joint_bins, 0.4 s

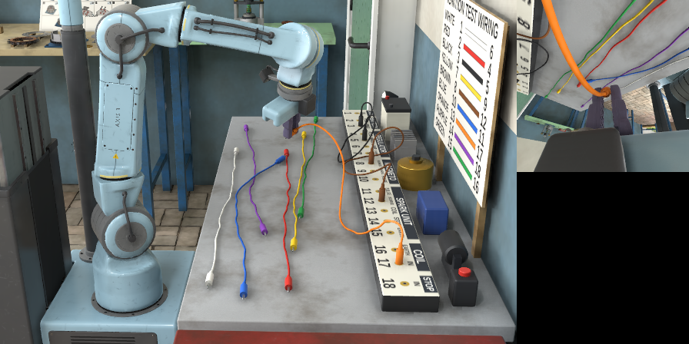R joints -28 0 -27 101 -12 97 6, 417 65 134, -4 30 -95, -62 -76 -22, 10. Torso joints 276. Base. Camera 412 -1302 597, -5 92 -38, 100 4 -1

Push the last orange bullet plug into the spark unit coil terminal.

138 122 121 117 113 105 92 0 128 128 128 128
